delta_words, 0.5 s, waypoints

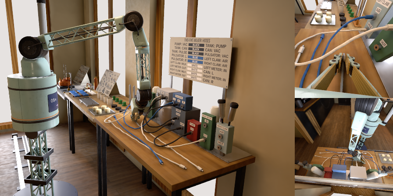R -85 610 1823, -21 71 67, 95 0 31, 14. Base. Camera 639, 1 24 97, 100 -2 0

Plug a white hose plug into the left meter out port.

R right 5 up 8 away 1 tipnear 1 cw 6 tipleft 4 close 14 B500500500
